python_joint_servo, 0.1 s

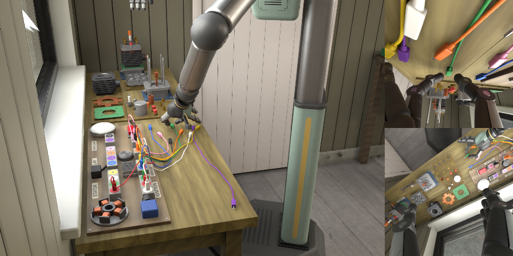R joints 128 -2 -118 79 -68 42 80, 545 40 455, 0 0 -100, 0 100 0, 126, tips 0 -75 145, 23 74 147, 0 74 147, -23 74 147. L joints 40 64 -101 108 0 -15 -40, 397 194 28, 40 -49 -77, 79 61 1, 20, tips 0 20 145, 23 -103 129, 0 -18 147, -23 -103 129. Torso joints 909. Base. Camera -33 1587 686, 22 -88 -43, -97 -24 -1
right.servo_j([2.225, -0.041, -2.064, 1.381, -1.189, 0.737, 1.399])
right.gripper.move(0.126)
right.move_thumb(0.000, -0.075, 0.145)
right.move_index(0.023, 0.074, 0.147)
right.move_middle(0.000, 0.074, 0.147)
right.move_ring(-0.023, 0.074, 0.147)
left.servo_j([0.690, 1.113, -1.762, 1.892, 0.006, -0.254, -0.695])
left.gripper.move(0.020)
left.move_thumb(0.000, 0.020, 0.145)
left.move_index(0.023, -0.103, 0.129)
left.move_middle(0.000, -0.018, 0.147)
left.move_ring(-0.023, -0.103, 0.129)
torso.move(0.909)
base.move(0.000, 0.000, 0.000)

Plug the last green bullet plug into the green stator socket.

right.servo_j([2.225, -0.041, -2.066, 1.379, -1.189, 0.737, 1.398])
left.servo_j([0.646, 1.090, -1.768, 1.843, 0.085, -0.220, -0.725])
